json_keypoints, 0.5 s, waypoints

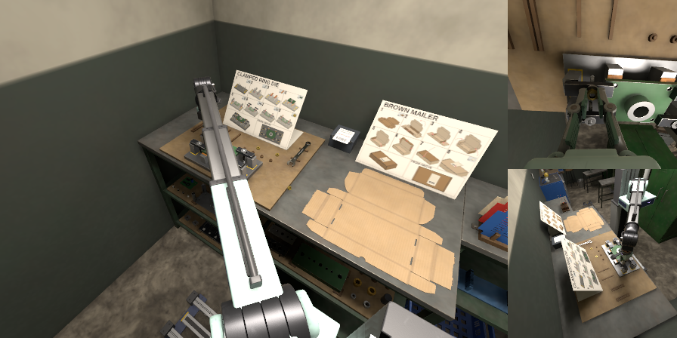R 705 -556 127, 0 0 -100, -100 -10 0, 16. Base. Camera 1 102 792, 41 -59 -70, -83 -56 0
{"arm": {"points": [705.3, -556.6, 247.2, 723.1, -554.4, 127.1, 686.8, -557.9, 127.3]}, "base": [0.0, 0.0, 0.000]}

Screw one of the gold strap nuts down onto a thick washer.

{"arm": {"points": [704.9, -556.7, 247.2, 716.9, -565.7, 127.2, 693.0, -546.6, 127.2]}, "base": [0.2, 0.0, 0.000]}
